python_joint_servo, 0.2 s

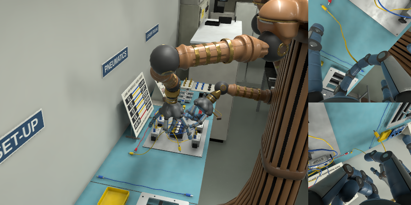R joints 0 -36 -16 134 16 -57 -34, 417 -2 231, 57 48 -67, 51 43 75, 0, tips 0 29 136, 30 0 179, 0 -24 90, -30 0 179. L joints 36 90 -128 121 -112 58 -11, 495 134 241, 0 0 -100, -22 -98 0, 0, tips 0 7 163, 122 0 175, 0 -7 162, -116 0 177. Torso joints 655. Base. Camera 252 1447 1071, 22 -87 -44, -97 -26 2
right.servo_j([-0.007, -0.626, -0.278, 2.335, 0.274, -0.992, -0.600])
right.gripper.move(0.000)
right.move_thumb(0.000, 0.029, 0.136)
right.move_index(0.030, 0.000, 0.179)
right.move_middle(0.000, -0.024, 0.090)
right.move_ring(-0.030, 0.000, 0.179)
left.servo_j([0.626, 1.567, -2.232, 2.109, -1.957, 1.019, -0.196])
left.gripper.move(0.000)
left.move_thumb(0.000, 0.007, 0.163)
left.move_index(0.122, 0.000, 0.175)
left.move_middle(0.000, -0.007, 0.162)
left.move_ring(-0.116, 0.000, 0.177)
torso.move(0.655)
base.move(0.000, 0.000, 0.000)

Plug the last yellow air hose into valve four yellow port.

right.servo_j([0.003, -0.573, -0.389, 2.231, 0.127, -0.909, -0.458])
right.move_thumb(0.000, 0.037, 0.119)
right.move_index(0.031, 0.000, 0.179)
right.move_middle(0.000, -0.022, 0.103)
left.servo_j([0.676, 1.639, -2.196, 2.127, -1.873, 1.011, -0.302])
left.move_thumb(0.000, -0.012, 0.143)
left.move_index(0.119, 0.000, 0.175)
left.move_middle(0.000, 0.021, 0.133)
left.move_ring(-0.116, 0.000, 0.176)
